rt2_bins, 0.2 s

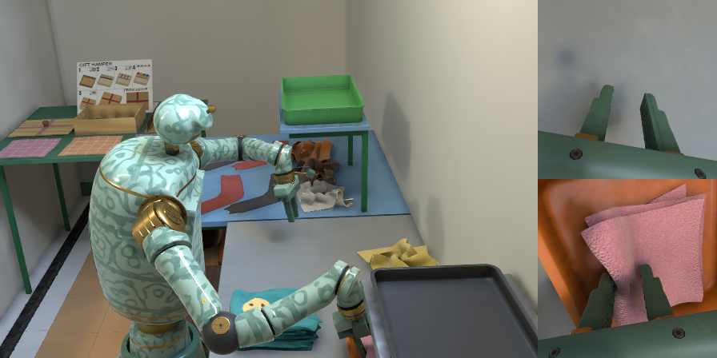R 588 -383 46, 32 0 -95, 95 -2 32, 28. L 430 228 102, 17 -9 -98, -36 -93 3, 30. Base. Camera 386 -1597 1027, -1 92 -40, 100 -1 -5

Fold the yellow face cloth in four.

0 125 128 139 127 131 128 184 128 128 128 128 128 128 185 128 128 128
